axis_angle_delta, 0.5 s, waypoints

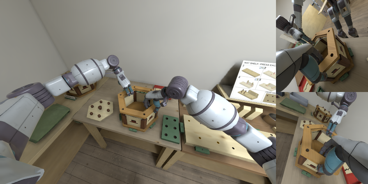R 548 10 188, -2 -3 -100, 56 83 -4, 40, tips 22 27 153, 34 88 154, 9 88 155. L 684 217 183, 24 -16 -96, 64 77 3, 40, tips 22 -27 153, 34 -89 155, 9 -87 154. Base. Head 12 41. Camera 143 18 681, 73 15 -66, 21 -98 0

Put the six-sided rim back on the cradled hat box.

right position: 0.0 -0.1 -0.3; rotation: -0.94 -0.29 0.15 0.1; gripper: 2.5; thumb: 0.1 2.7 -0.7; index: -0.1 -1.4 -0.3; middle: -0.1 -1.4 -0.5
left position: 0.0 0.0 -0.1; rotation: 0.93 -0.28 0.24 0.5; gripper: 2.7; thumb: 0.1 -2.0 -0.5; index: -0.1 1.3 -0.2; middle: 0.0 1.0 -0.3
base: 0.0 0.0 0.0
